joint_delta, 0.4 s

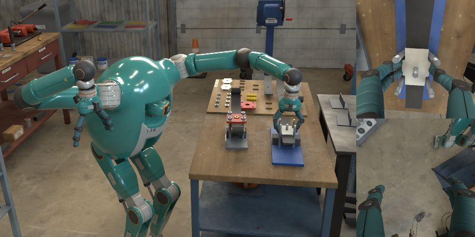R joints 127 133 -70 122 119 -113 -67, 269 -459 232, 0 0 -100, 0 100 0, 126, tips 0 -75 146, 12 74 147, -12 74 147. L joints 122 52 -94 51 -71 90 54, 658 251 87, -5 2 -100, 86 51 -3, 53, tips 0 36 145, 12 -35 147, -12 -35 147. Torso joints 380. Base. Camera 1372 -1275 886, -60 69 -41, 77 64 -4

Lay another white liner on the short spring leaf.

Ri500500500 L493500500503498492501496t500501500i500501500m500501500 B500500500
